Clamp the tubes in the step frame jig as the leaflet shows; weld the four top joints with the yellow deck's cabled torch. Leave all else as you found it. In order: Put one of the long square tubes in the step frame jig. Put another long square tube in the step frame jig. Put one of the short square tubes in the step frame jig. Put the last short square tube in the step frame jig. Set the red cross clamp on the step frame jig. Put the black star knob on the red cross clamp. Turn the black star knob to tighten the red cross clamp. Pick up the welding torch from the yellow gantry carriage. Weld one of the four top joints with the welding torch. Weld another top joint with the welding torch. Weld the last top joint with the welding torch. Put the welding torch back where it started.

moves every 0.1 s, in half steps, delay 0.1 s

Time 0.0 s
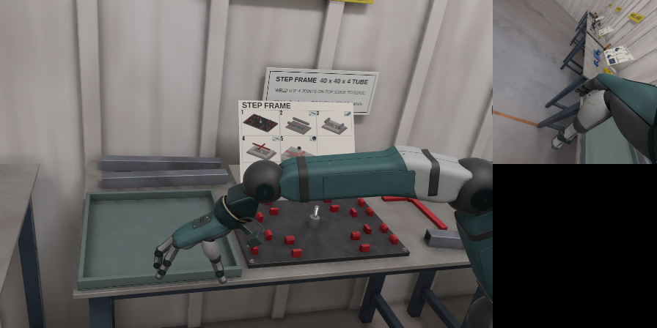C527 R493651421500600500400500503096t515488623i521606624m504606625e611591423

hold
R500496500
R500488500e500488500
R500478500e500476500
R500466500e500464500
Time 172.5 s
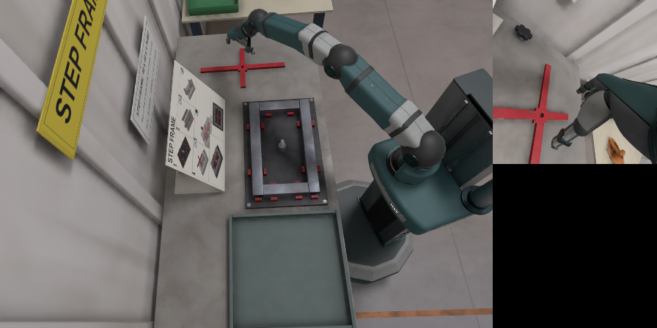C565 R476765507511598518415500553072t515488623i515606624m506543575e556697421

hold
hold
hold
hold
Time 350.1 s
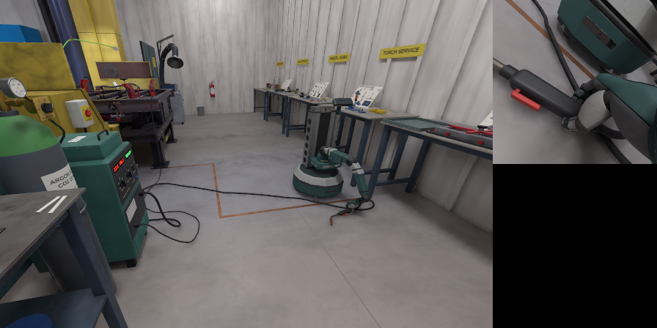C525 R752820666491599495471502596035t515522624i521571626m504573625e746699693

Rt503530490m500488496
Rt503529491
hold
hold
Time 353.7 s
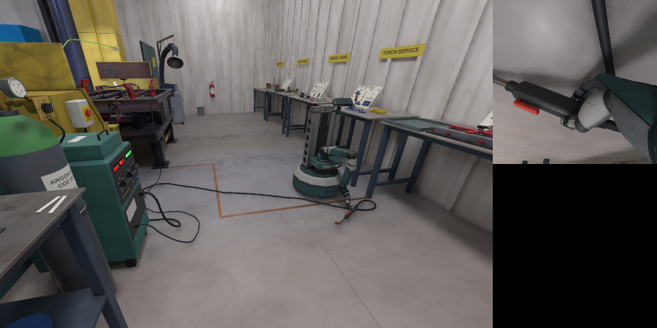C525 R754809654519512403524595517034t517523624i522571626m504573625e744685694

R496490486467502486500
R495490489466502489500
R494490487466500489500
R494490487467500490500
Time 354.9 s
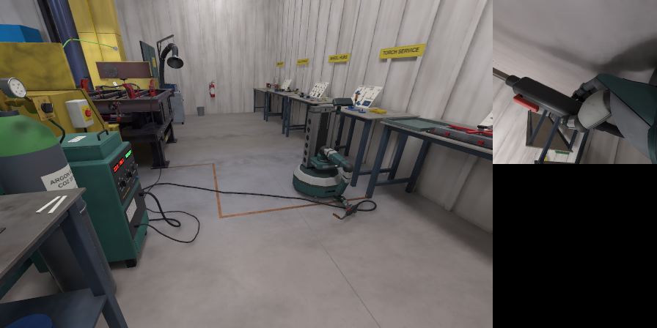C525 R752802649516447417541580457034t518523624i522571625m504572625e741717692

Rt500528491
hold
R498494497497500499500
hold
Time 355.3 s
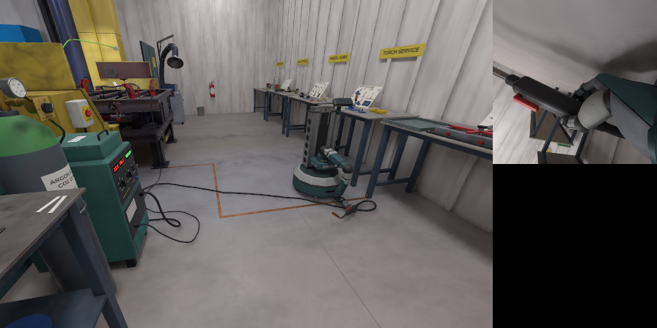C525 R751801649515444418541579454034t518523624i522571625m504572625e740719693

hold
R502496499499500496500
R504496499502498492500t499528491
R508496502503498486500
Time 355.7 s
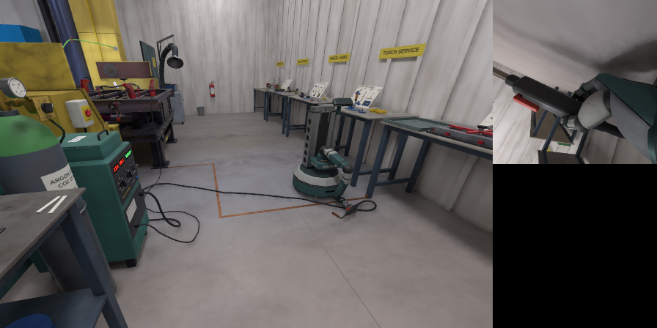C525 R752801650514445418543578455034t518523624i522571625m504572625e741719693

R511494502502496482500
R514494503503496476500
R516494502504496473500
R517494503504496473500
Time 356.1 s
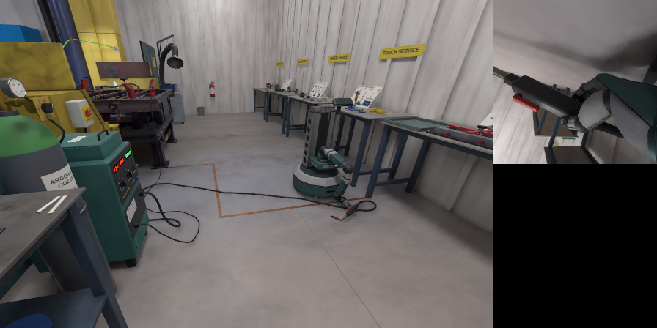C525 R755801650507446416558571460034t518523624i522571625m504572625e743719694

R515494505504496473500
R515496505503496476500t498528491
R512496504503496479500
R508496502503496483500
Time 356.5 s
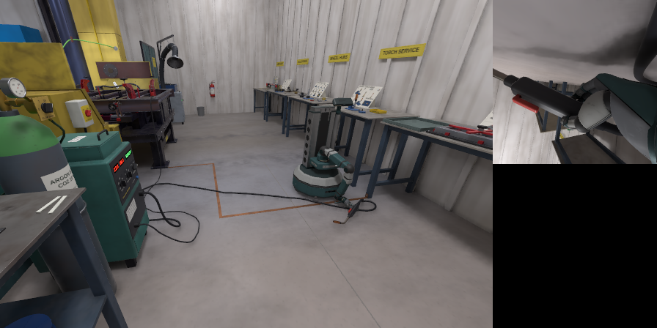C525 R758801652502448414569562464034t517522624i522571625m504572625e746720695

R506494501501498487500
hold
hold
hold
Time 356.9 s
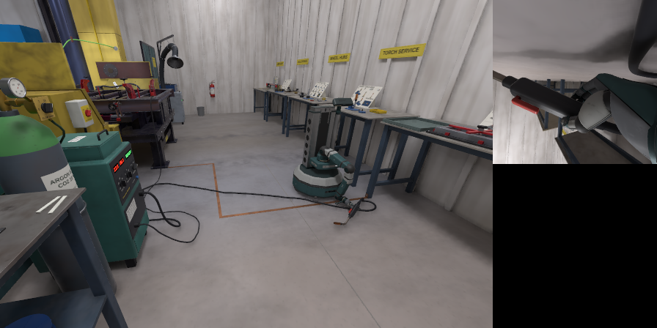C525 R758801652500449414573559465034t516522624i522570625m505573625e746720695

hold
R498496497
R497496495
hold
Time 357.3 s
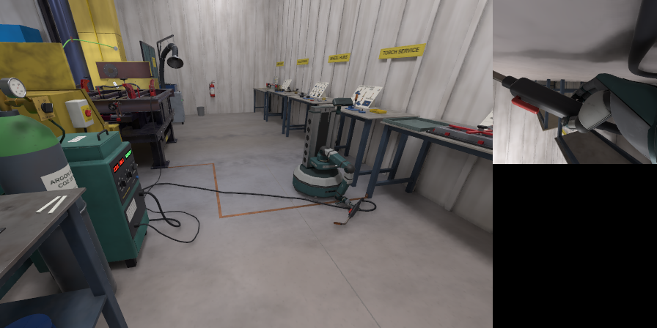C525 R758801652500449414573559465034t516522624i522570625m505573625e746720695

hold
hold
R497498499t500515497i499489498m500494499
Rt501500500i500499500m500499500
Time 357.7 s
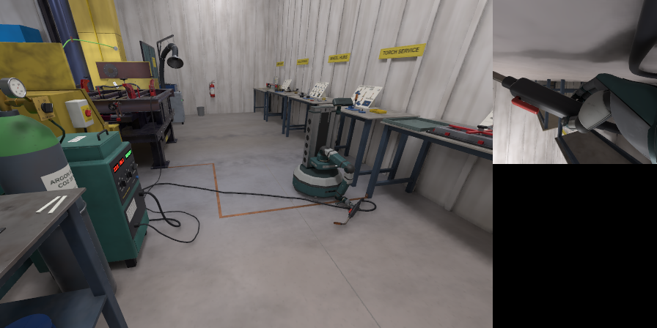C525 R758801652500449414573559465035t516522624i522570625m505573625e746720695

Rt500498500i500502500m500502500
R498496497t499497500i500504500m500504500
Rt499492500i500506500m500507500
Rt499494500i499505500m500505500
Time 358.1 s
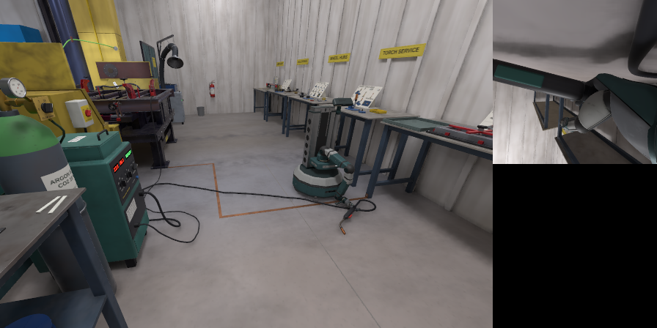C525 R758801652500448414573559465045t516517625i522576626m505578626e746720696

hold
Ri499501500m499501500
hold
hold
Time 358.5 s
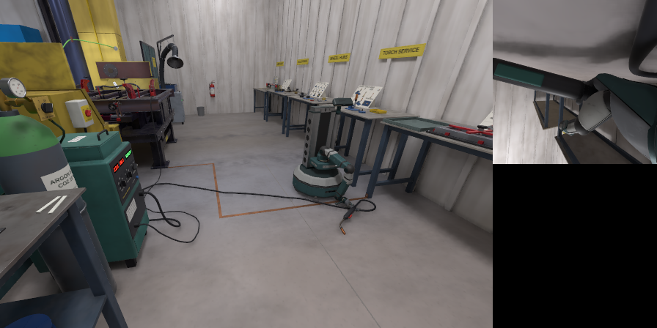C525 R758801652500448414573559464051t515514624i521579626m504580626e746721696

hold
Rt500501500m500499500
hold
hold
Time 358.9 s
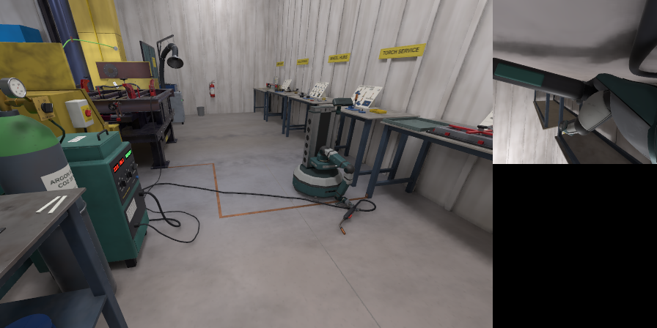C525 R758801652500448415573559464050t515514624i521579626m504580626e746721696

Rt500499500i500513500m500490501
Ri500515500m500491501
Ri501515499
Ri502515497
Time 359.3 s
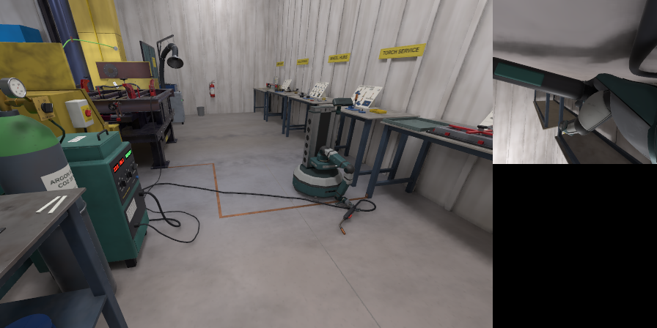C525 R758801652500448415573559464055t515514624i522596625m504571627e746721696

Ri502515496
Ri501515495
Ri501515494
Ri501514493
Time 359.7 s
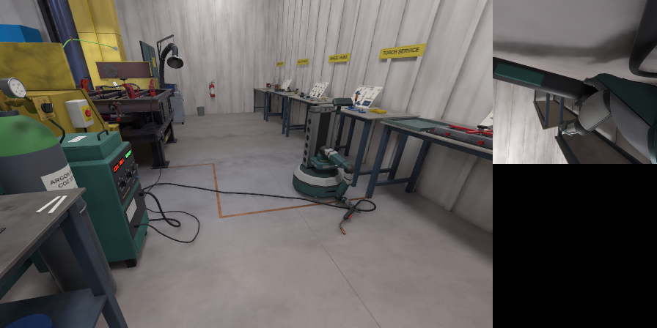C525 R758801652500448415573559464066t515513624i523616619m504571627e746721696

Ri501514493
Ri501513492
Ri501511492
Ri501505496
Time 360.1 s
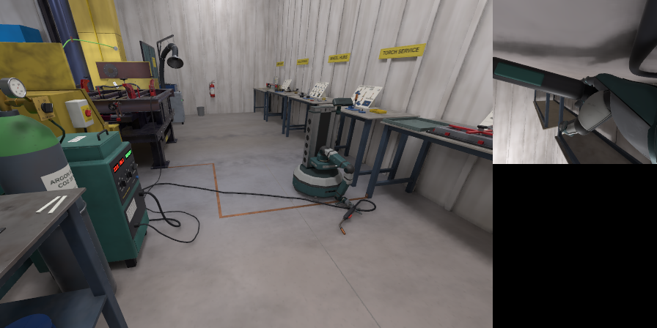C525 R758801652500448415573559464073t515513624i525631610m504571627e746721696

R498498497503500501500i501505496
R486498490501504504500i500505496
R472496483498508511500i500503497
R460494476497512514500
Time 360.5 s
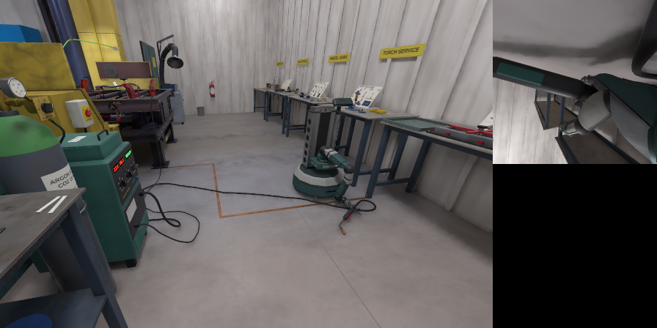C525 R755801651500447415569561462075t515513624i525635607m504571627e744721695

R458494473498512516500i500502498
R455494472499512513500
R455494472499512513500
R455494472498512511500
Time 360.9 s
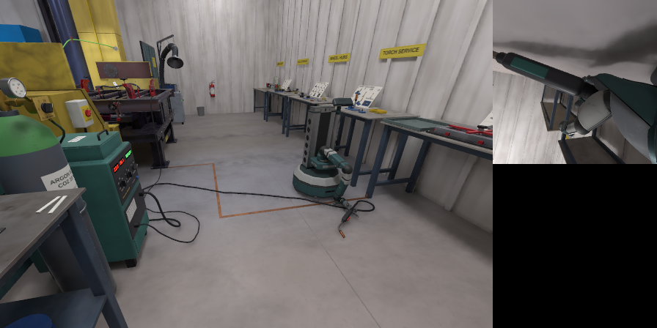C525 R747800645498445417559567454075t515513624i525635607m504571627e738719692

R455494472498512511500
R458494473498512511500
R462494475498510508500
R475496483501506504500
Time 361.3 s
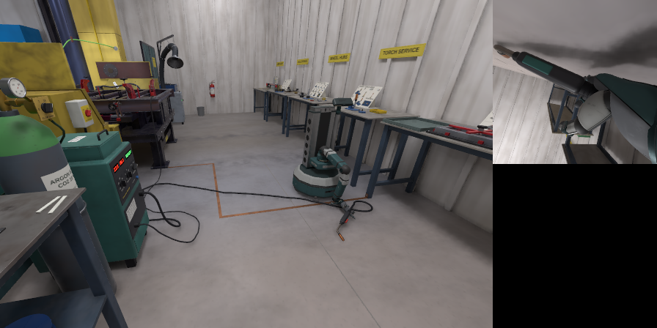C525 R738800640495442418549570448075t515513624i525635606m504571627e732719690

hold
hold
hold
R513498487500498500500
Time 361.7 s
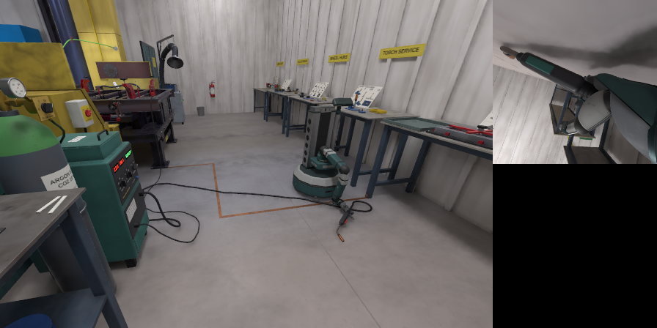C525 R737800640495443418549570448075t515513624i525635606m504571627e731719690

R527498475499496503500
R536498467499494503500
R539496465501494502500
R540496462501494502500
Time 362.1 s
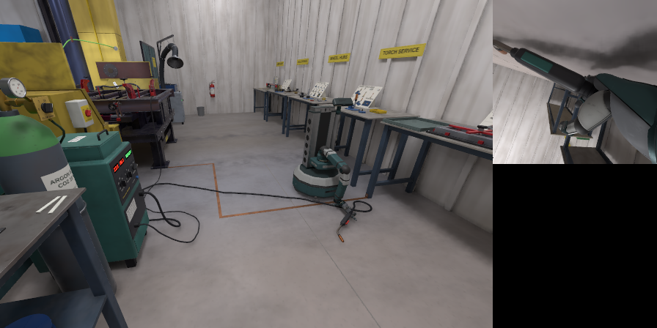C525 R744800633500442419549571449075t515513624i525635606m504571627e734719690

R541494461501494502500
R543496460499494503500
R540496459
R536496457501496502500
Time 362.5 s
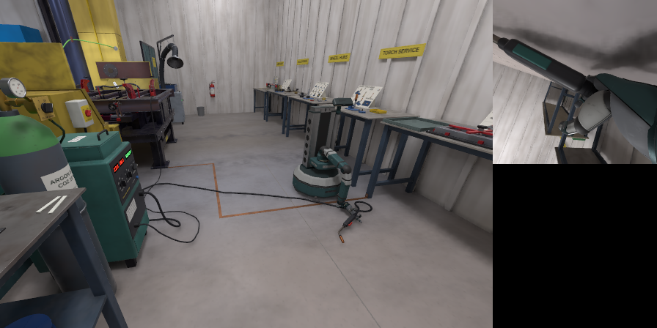C525 R752800626503441419549571450075t515513624i525635606m504571627e737720691

R535494455501496502500
R534494454
R532494455501498502500
R529494452501498502500
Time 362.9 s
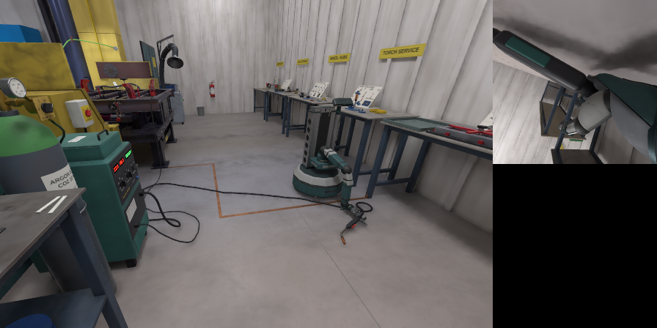C525 R759800618506441420549572451075t515513624i525635606m504571626e738722692

R522494454501500502500
R501496461501502502500
R478496471501506502500
R463496477501508502500
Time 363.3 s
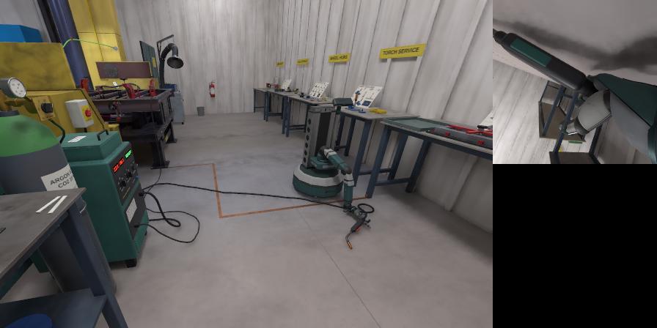C525 R758800610506441420547573450075t515513624i525635606m504571626e737724693

R458494480500508500500
R456494481502508499500
R455494482502508499500
R453494480500508500500
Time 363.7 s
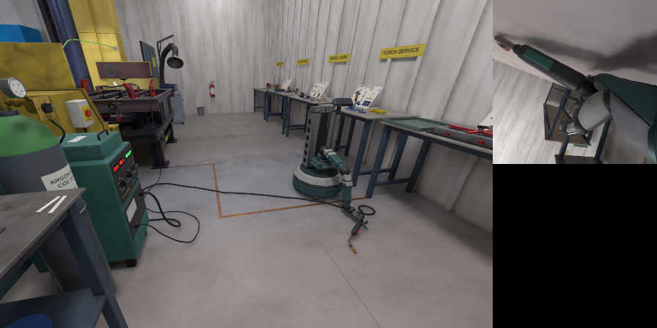C525 R750800606501441419544573447075t515513624i525635606m504571627e733724691

R453496480500508500500
R453496480500508500500
R453494480500508500500
R453494480500508500500i501505495
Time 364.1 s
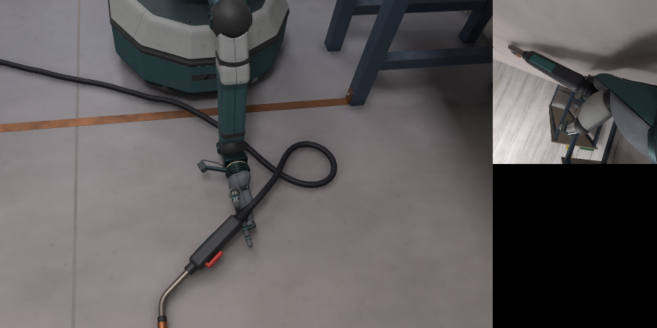C554 R517748392496441420540573445076t515513624i525636606m504572627e504673479

R458494485500508500500
R469496490i501505495
R484496494i500499501
Ri500496504
